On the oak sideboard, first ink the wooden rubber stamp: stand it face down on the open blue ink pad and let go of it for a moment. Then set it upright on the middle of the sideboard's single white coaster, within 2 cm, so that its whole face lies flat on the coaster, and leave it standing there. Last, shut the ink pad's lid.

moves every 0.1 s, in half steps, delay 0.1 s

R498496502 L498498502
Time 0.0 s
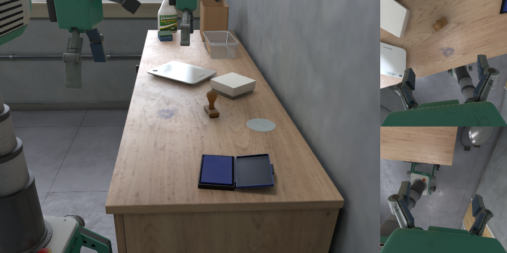C527 R459553400500600500492500400116e403457352 L501562495500600500492500400116e438461528

B503496500
B509485500
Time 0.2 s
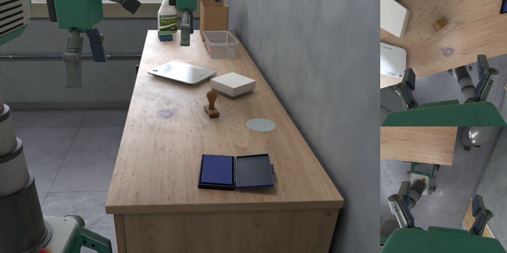C527 R459553400500600500492500400116e403457352 L501562495500600500492500400116e438461528

B517470500
B523459501
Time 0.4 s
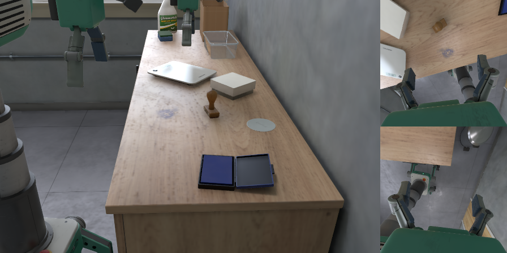C527 R461552399500600499492499400116e404457349 L503562493500600499492499400116e439461525

B526455501
B524460500
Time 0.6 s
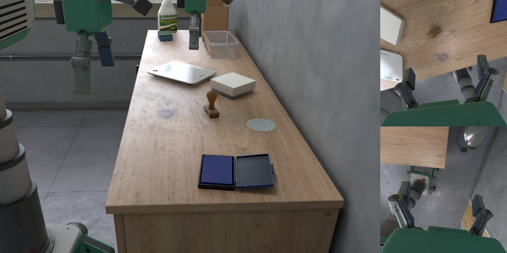C527 R466553389500600499493499400116e408458340 L508562483500600499492499400116e443461516

B518470500
B509486500
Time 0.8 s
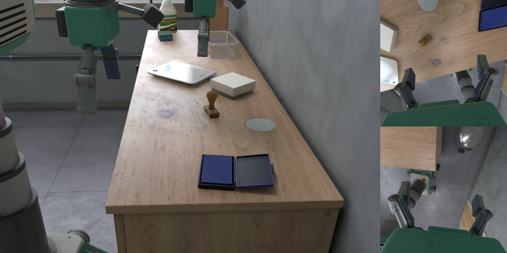C527 R471554376500600501492501400116e413458330 L512562470500600501492501400116e448461506

R494490525
hold
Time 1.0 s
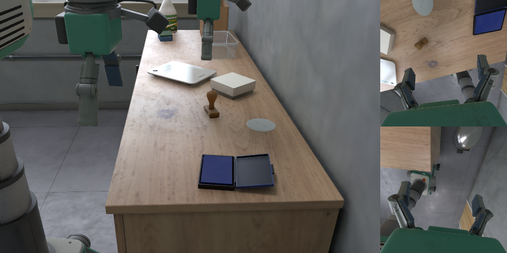C527 R472554372500600502492502400116e415457327 L513562467500600502492502400116e450461503

hold
hold
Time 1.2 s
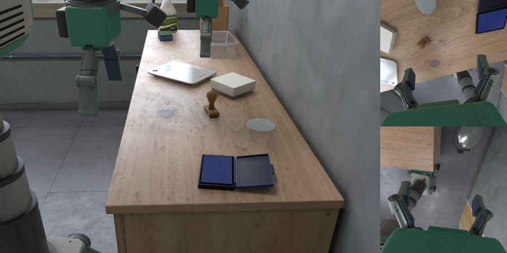C527 R471553377500600500493500400116e416456329 L513562472500600500492500400116e450460505

hold
hold
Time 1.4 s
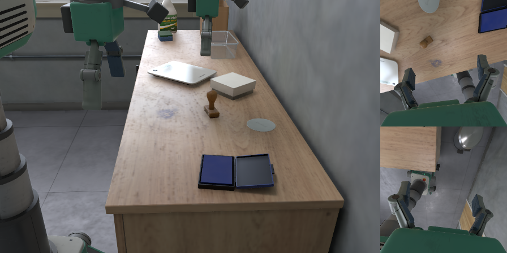C527 R472553379500600499493499400116e416457330 L513562474500600499492499400116e450460506

L495494488
hold
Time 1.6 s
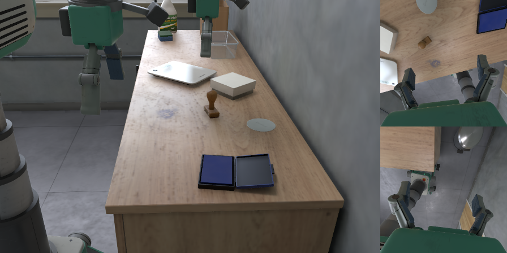C527 R471553376500600500493500400116e415457328 L513562471500600500492500400116e450461504

hold
hold
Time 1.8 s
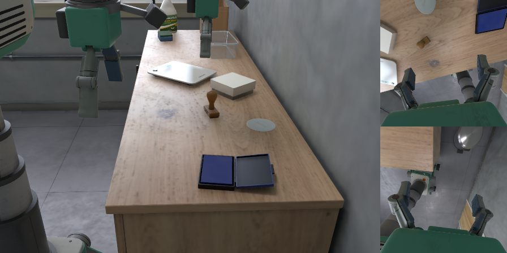C527 R471553375500600501493501400116e415457327 L513562470500600501492500400116e450461503

R498496506 L499506520500496498460 B500500500
L498516534500494494460
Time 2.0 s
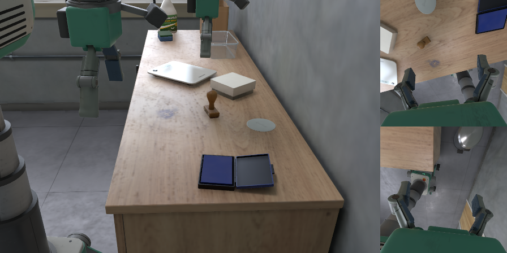C527 R471553376500600500493500400116e415457327 L513562471500600500492500400116e450461503

L500530552499490490460
L501542568499484488500
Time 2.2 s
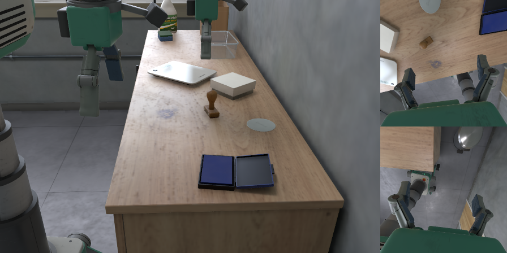C527 R471553376500600500493500400116e415457327 L513565475503600500495500400116e449460504

L502556578501480486500
L505564576501480484460
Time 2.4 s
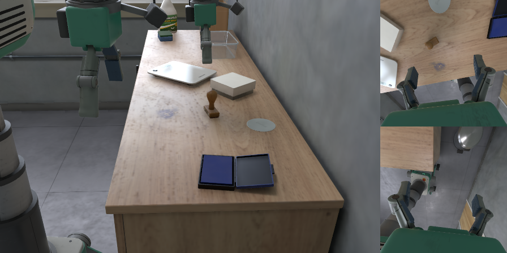C527 R471553376500600500493500400116e415457327 L514570482507600500502500400097e450460506

L508572560501480482482
L511574539501482484500
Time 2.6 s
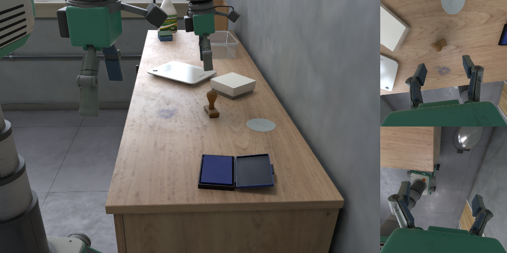C527 R471553376500600500493500400116e415457327 L515578490513599501509500400076e451461507

L509562519501486488500
L506542506501492492500
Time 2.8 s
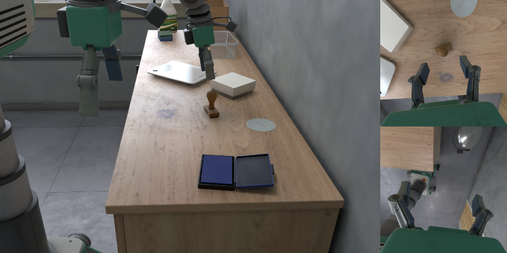C527 R471553376500600500493500400116e415457327 L516587493519598503517499401066e455466504

L502520502502496496500
hold
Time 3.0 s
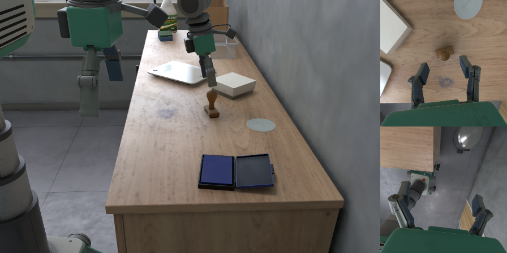C527 R471553376500600500493500400116e415457327 L517590493520598503518500402066e456468503

hold
hold
hold
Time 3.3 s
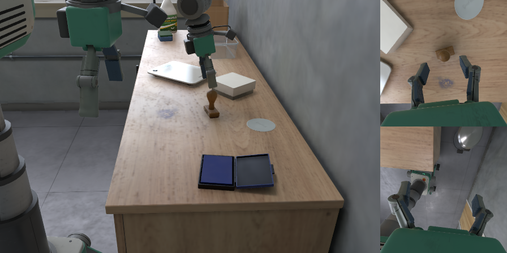C527 R471553376500600500493500400116e415457327 L517590493520598504519500402066e456468502

hold
L496496502
L496494504
hold
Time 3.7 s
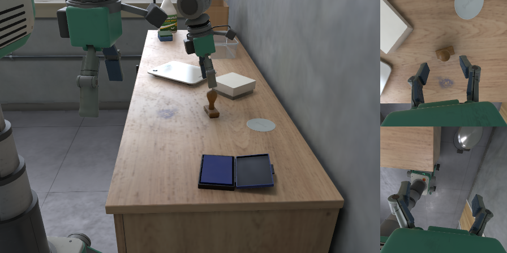C527 R471553376500600500493500400116e415457327 L517590493520598504518500402066e456468502

hold
hold
L502514502
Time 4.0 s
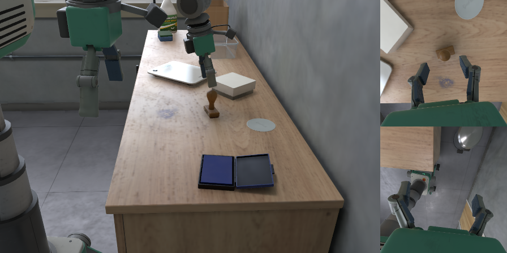C527 R471553376500600500493500400116e415457327 L517590494520598504518500402066e456468502

L504532502500500500486
L508548501
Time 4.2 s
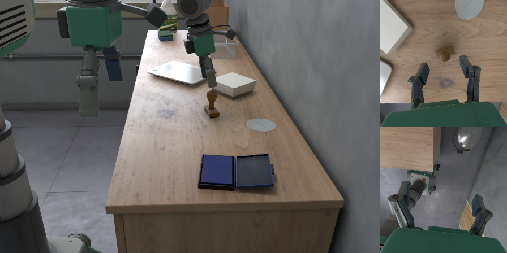C527 R471553376500600500493500400116e415457327 L517591494520598504518500402066e456469502

L510550501
L506542502
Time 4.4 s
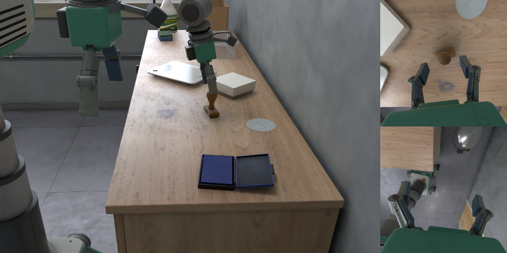C527 R471553376500600500493500400116e415457327 L518596494520598504518500402066e459472501

L504528502
L500514502
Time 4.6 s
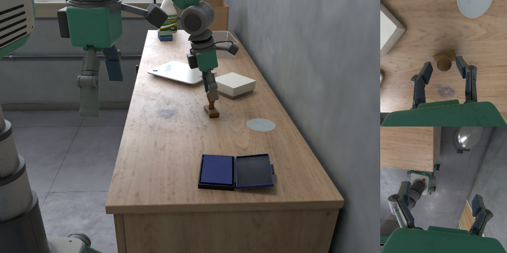C527 R471553376500600500493500400116e415457327 L519601494520598504518500402052e462477500

L500504502
hold
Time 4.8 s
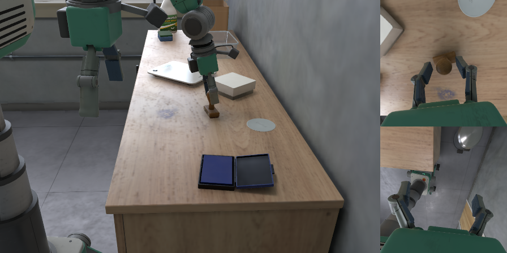C527 R471553376500600500493500400116e415457327 L519603494520598504518500402052e463478500

L498496502498500500460
L498496502498500500460
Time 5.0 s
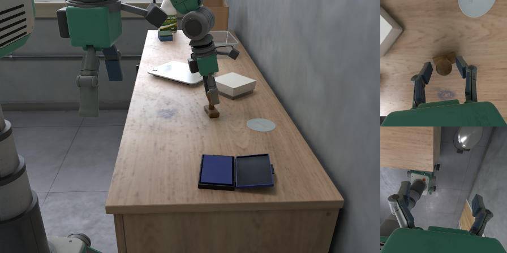C527 R471553376500600500493500400116e415457327 L519603494520598504518500402052e463478500

L498496502500500498460
L498498502
